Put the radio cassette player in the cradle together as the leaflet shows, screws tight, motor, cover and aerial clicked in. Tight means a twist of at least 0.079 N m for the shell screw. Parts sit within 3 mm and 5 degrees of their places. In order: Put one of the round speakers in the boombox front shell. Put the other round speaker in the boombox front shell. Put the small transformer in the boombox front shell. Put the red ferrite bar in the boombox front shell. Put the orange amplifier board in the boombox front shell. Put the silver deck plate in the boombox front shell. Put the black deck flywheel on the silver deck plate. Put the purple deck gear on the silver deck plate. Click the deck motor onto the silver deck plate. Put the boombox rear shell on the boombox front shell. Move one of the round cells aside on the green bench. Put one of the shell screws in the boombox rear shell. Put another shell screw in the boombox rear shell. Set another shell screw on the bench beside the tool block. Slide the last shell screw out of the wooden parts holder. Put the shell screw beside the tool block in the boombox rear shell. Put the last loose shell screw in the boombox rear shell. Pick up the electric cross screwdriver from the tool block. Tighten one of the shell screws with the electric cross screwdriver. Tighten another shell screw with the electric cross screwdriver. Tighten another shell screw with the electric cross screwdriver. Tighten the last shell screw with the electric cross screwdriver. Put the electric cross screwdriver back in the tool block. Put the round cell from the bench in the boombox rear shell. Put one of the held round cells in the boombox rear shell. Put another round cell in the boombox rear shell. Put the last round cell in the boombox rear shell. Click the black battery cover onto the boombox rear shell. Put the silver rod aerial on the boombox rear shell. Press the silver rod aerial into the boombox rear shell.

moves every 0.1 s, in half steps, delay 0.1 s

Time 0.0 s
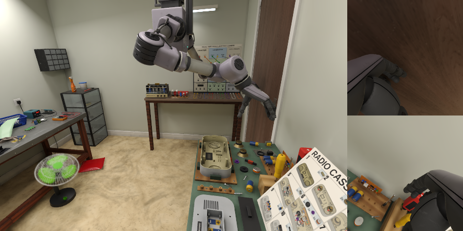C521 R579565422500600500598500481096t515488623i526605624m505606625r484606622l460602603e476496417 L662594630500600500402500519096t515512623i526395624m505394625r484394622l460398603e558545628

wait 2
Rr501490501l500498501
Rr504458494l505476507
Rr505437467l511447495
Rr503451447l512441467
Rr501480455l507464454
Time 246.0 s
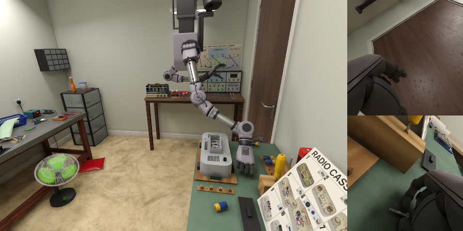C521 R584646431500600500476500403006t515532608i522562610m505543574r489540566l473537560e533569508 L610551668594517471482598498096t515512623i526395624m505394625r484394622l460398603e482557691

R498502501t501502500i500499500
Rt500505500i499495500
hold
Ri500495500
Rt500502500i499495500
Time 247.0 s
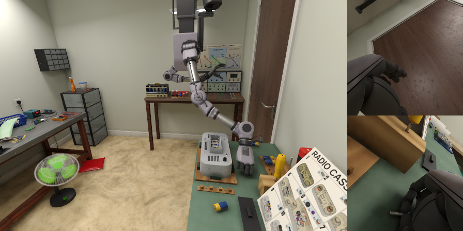C521 R584646431500600500476500403000t515538608i521552610m505543574r489540566l473537560e533569508 L610551668594517471482598498096t515512623i526395624m505394625r484394622l460398603e482557691

Rr500500497
Rt501504498i500496498m500500497r500500497l500500497
Rm500500497r500500497
Rm500500497r500500497l500500498
Rm500500497r500500497l500500498
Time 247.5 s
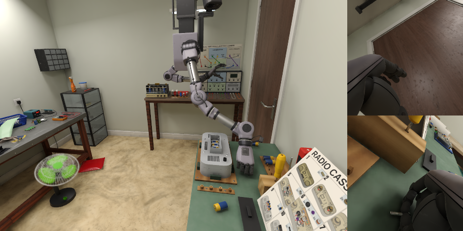C521 R583647431500600500476500403000t515538608i521551609m505544569r489540561l473537556e533569508 L610551668594517471482598498096t515512623i526395624m505394625r484394622l460398603e482557691

hold
Rm500500497r500501498l500501498
hold
hold
R500494500m500501499r500501499l500501499
R500488500
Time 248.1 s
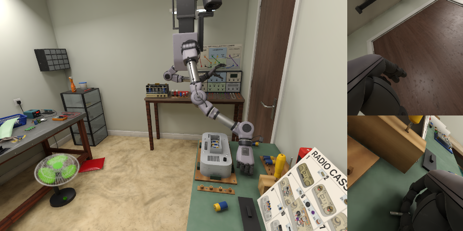C521 R584647431500600500476500403000t515538608i521551609m505544565r488541558l473538553e533569508 L610551668594517471482598498096t515512623i526395624m505394625r484394622l460398603e482557691

R498484501
R500482503
R499484506498498504500
R497488510496498508500
R495482522495494517500
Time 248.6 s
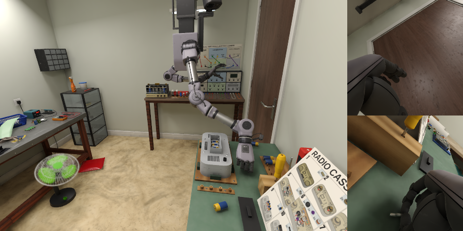C521 R583643431499600499477499403000t516538608i521551609m505545565r488542558l472539553e530569507 L610551668594517471482598498096t515512623i526395624m505394625r484394622l460398603e482557691

R492472535494490525500
R488466543491490530500
R487464548490488533500
R487462551489488534500
R487464548489488534500
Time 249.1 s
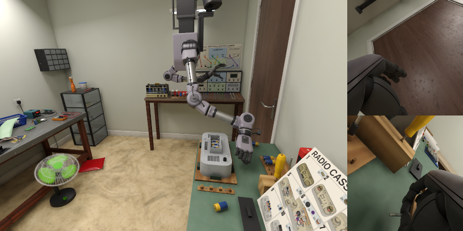C521 R580635440477597492486488402000t516538608i521551609m505545565r488542558l472539553e526572511 L610551668594516471482598498096t515512623i526395624m505394625r484394622l460398603e482557691

R487464548490488533500
R487464548492488535500
R484464548490488536500
R486466550490488536500
R486466550489488534500
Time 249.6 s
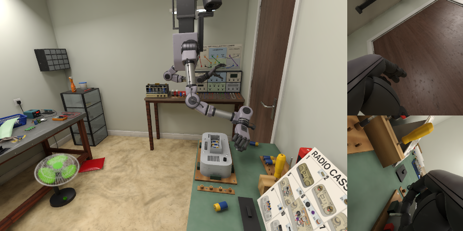C521 R575624454448582478504477403000t516538608i521551609m505545565r488542558l472539553e524578522 L610551668594516471482598498096t515512623i526395624m505394625r484394622l460398603e482557691

R486464550489488534500
R484466548489490534500
R484466548489490534500
R484466548490488536500
R484468548492488535500
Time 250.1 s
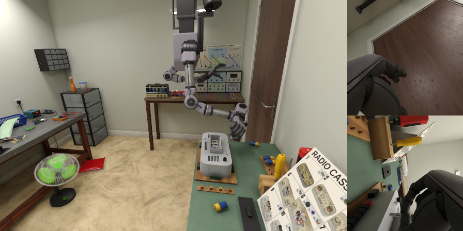C521 R570613467429560464523471407000t516538608i521551609m505545565r488542558l472539553e522581532 L610551668594516471482598498096t515512623i526395624m505394625r484394622l460398603e482557691

R483470546490488533500
R484470544491490530500t500503499
R487478536493492526500
R491488525493494521500
R496502514496496511500
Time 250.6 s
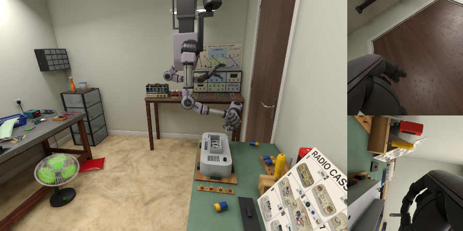C521 R567605477420538454538473412000t515539608i521551609m505545565r488542558l472539553e519583540 L610551668594517471482598498096t515512623i526395624m505394625r484394622l460398603e482557691

R497514505
R498512501
hold
hold
hold
R502510499499500498500
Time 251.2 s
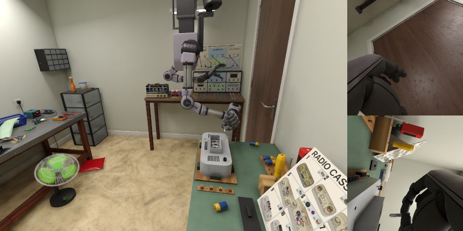C521 R566607478419533452541473413000t515539608i521551609m505545565r488542558l472539553e518584542 L610551668594517471482598498096t515512623i526395624m505394625r484394622l460398603e482557691

R502522499496502498500
R500536500496502498500
R500542500496502498500
R500540500495502497500
R502532499
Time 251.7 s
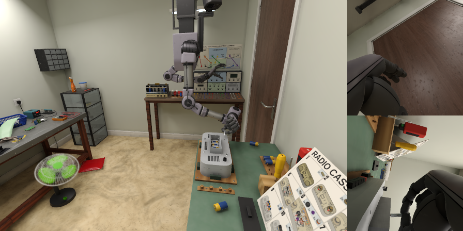C521 R566614478419533452539470413000t515539608i521551609m505545565r488542558l472539553e521584543 L610551668594517471482598498096t515512623i526395624m505394625r484394622l460398603e482557691

R502524499498500497500
R500516500
R500510500
R500506500
R499502498
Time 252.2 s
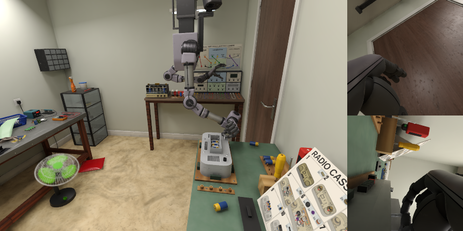C521 R566619478419533451538467414000t515539608i521551609m505545565r488542558l472539553e522584544 L610551668594517471482598498096t515512623i526395624m505394625r484394622l460398603e482557691

hold
R498500497
R498500497
R498500497
R498502497
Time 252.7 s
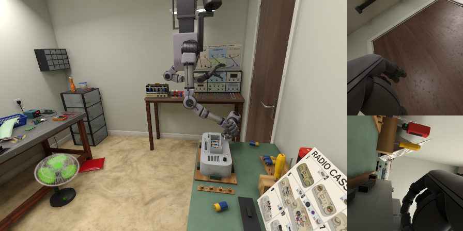C521 R566619478419533451538468414000t515539608i521551609m505545565r488542558l472539553e522584543 L610551668594517471482598498096t515512623i526395624m505394625r484394622l460398603e482557691

R499502498
R501502502
R502504503
R504504505
hold
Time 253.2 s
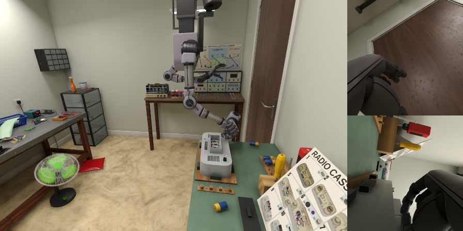C521 R566620478419533451538468414000t515539608i521551609m505545565r488542558l472539553e522584543 L610551668594517471482598498096t515512623i526395624m505394625r484394622l460398603e482557691

hold
hold
R500502503
R501502504
R502504506
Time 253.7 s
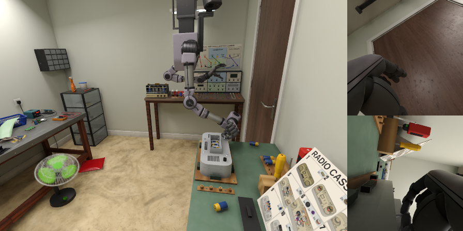C521 R566621478419533451539468414000t515539608i521551609m505545565r488542558l472539553e523584544 L610551668594517471482598498096t515512623i526395624m505394625r484394622l460398603e482557691

hold
R501502502
hold
hold
hold
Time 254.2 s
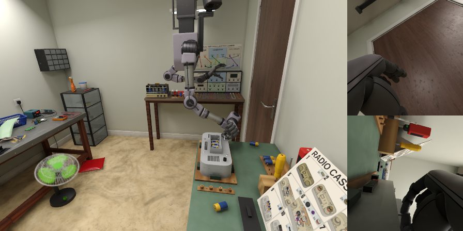C521 R566621479419533451538468414000t515538608i521551609m505545565r488542558l472539553e523584544 L610551668594517471482598498096t515512623i526395624m505394625r484394622l460398603e482557691

Rt501502499i500498499
Rt500500499i500499500
Rt500499500i500501500
Rt500499500
Rt500499500i500502500
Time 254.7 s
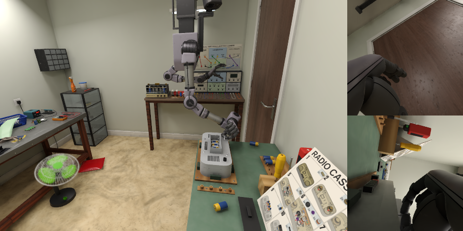C521 R566621479419533451538468414000t515538608i521551609m505545565r488542558l472539553e523584544 L610551668594517471482598498096t515512623i526395624m505394625r484394622l460398603e482557691

Rt500497500i500504500m500500502r500499502l500500501
Rt501494500i501508500m500499505r500499505l500499504
Rm500499507r500499505l500499505
Rt500498500m500500506r500499505l500499504
Rm500500504l500499503
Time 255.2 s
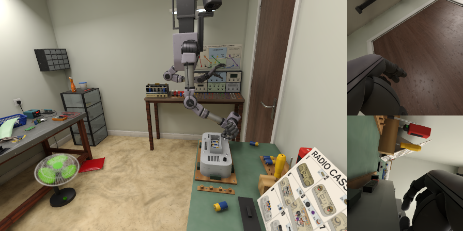C521 R566621479419533451538468414004t515532608i522559609m505543569r489541562l473538556e523584545 L610551668594517471482598498096t515512623i526395624m505394625r484394622l460398603e482557691

Rr500500502
Rm500500501r500500501
Rm500500501r500500501
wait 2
R502486503
R505474503
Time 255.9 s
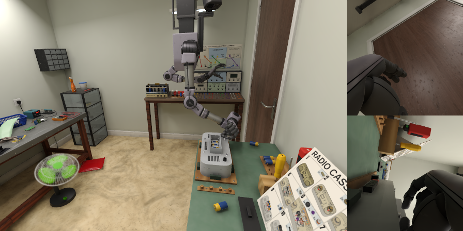C521 R566620479419533451539468414005t515532608i522560609m505543574r489540566l473537559e523584545 L610551668594517471482598498096t515512623i526395624m505394625r484394622l460398603e482557691

R505474503
R504478502
R501488502
hold
hold
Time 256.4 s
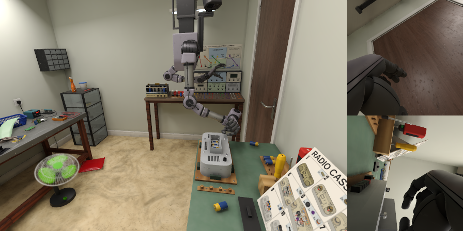C521 R567616480419533451538468414005t515532608i522560609m505544574r489540566l473537559e522584545 L610551668594517471482598498096t515512623i526395624m505394625r484394622l460398603e482557691

R500500500
Rt500497504i500505506m500500504
Rt500486513i501519515m500505523
Rt500472516i503535515m500522541
Rt501466511i503534508m500554543
Rt501470502i502524499m500552525
Rm500538507
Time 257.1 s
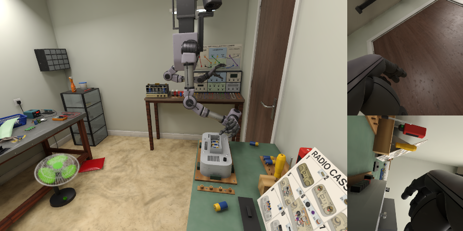C521 R567616480419533451538468414076t515499625i525599626m505581624r489540566l473537559e522584545 L610551668594517471482598498096t515512623i526395624m505394625r484394622l460398603e482557691

Rt500493498m500516500
hold
R502498499t500501500i499494501m500498499
R501488489502502496500t500505501i499490501m500493499
R503476475503504490500t500508501i499489501m500490500
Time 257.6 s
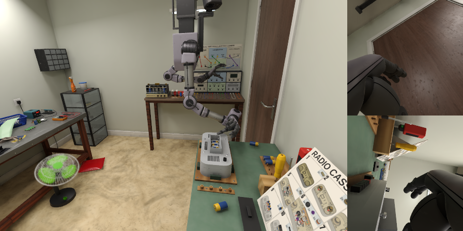C521 R567615479419534452538468413096t515489623i525601625m505603625r489540566l473537559e522584544 L610551668594517471482598498096t515512623i526395624m505394625r484394622l460398603e482557691

R506456452505506483500t500509501i499490500m500490500
R508440433506506475500t500510500i499490500m500490500
R509426419506508469500t499510500i499495500m500490500
R508422414508508468500t499511500i499495500m500495500
R508422417509508470500t500506500m500495500
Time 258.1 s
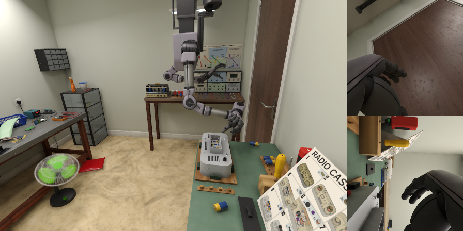C521 R569602464425552458526465410068t515504624i524587625m505587625r489540566l473537559e521579526 L610551668594517471482598498096t515512623i526395624m505394625r484394622l460398603e482557691

R508424420508508471500t500501500i500499500m500499500
R506436434506508475500t500504500i500497500m500496500r500500499l500500499
R505450445505506478500t500501500i500499500m500499500r500500501l500500501
R503468465503504485500t500503500i500498500m500499500r500500501l500500501
R501480479501502492500t501500500i500501500
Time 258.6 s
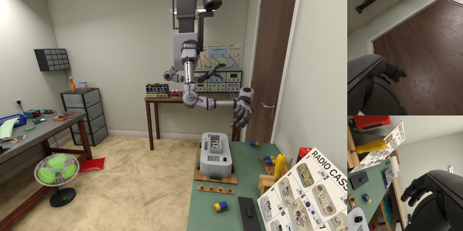C521 R571587447437570466513467407058t515510624i524583625m505584625r489540566l473537559e520569507 L610551668594517471482598498096t515512623i526395624m505394625r484394622l460398603e482557691

R501490492t500499500
Rt500499500
R500500500
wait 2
B498499501
B495497504
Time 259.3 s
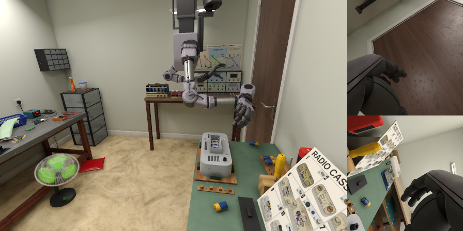C521 R571584444439572467511467406059t515510624i524584625m505584625r489540567l473537560e519566503 L610551668594517471482598498096t515512623i526395624m505394625r484394622l460398603e482557691

B492495507
B489493510
B485490513
B482488515
B478486518
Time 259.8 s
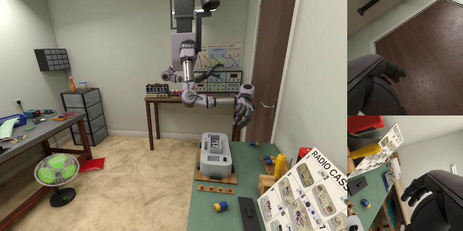C521 R571584444440572465514467407059t515510624i524584625m505584625r489540567l473537560e517566500 L602550668595516474482598498096t515512623i526395624m505394625r484394622l460398603e472557686

B475484521
B472482524
B470480526
B467478528
B463475531
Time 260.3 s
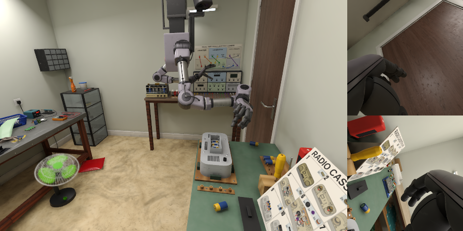C521 R569584441443572461521466408059t515510624i524584625m505584625r489540567l473537560e512566494 L584551667597517481482598496096t515512623i526395624m505394625r484394622l460398603e454557677

B461474533
B459472536
B457471537
B454469539
B451466542
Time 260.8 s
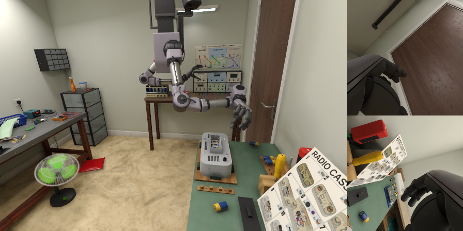C521 R568584437449572453533466412059t515510624i524584625m505584625r489540567l473537560e503566479 L551550662599516495483598494096t515512623i526395624m505394625r484394622l460398603e417557651

R498500497 B449465544
B447464546
B446463547
B444462548
B442460550
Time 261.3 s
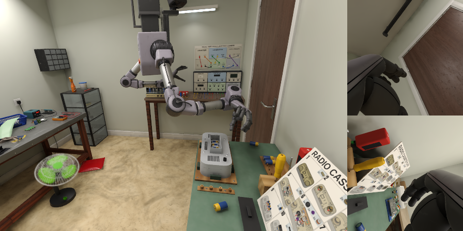C521 R567584431457572445548467419059t515510624i524584625m505584625r489540567l473537560e496566462 L512550651598517512484598491096t515512623i526395624m505394625r484394622l460398603e382557616

B441459551
B441458551
B439457553
B438456554
B438457554
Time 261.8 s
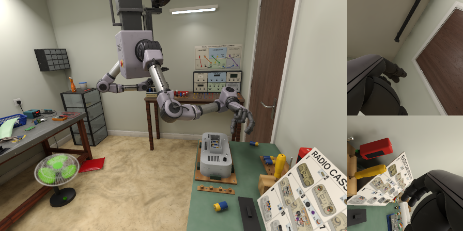C521 R567584424469572438562466429059t515510624i524584625m505584625r489540567l473537560e491566440 L471551629594517530486598488096t515512623i526395624m505394625r484394622l460398603e350557570

B438457554
B436455556
B437456555
B436456555
B436456555
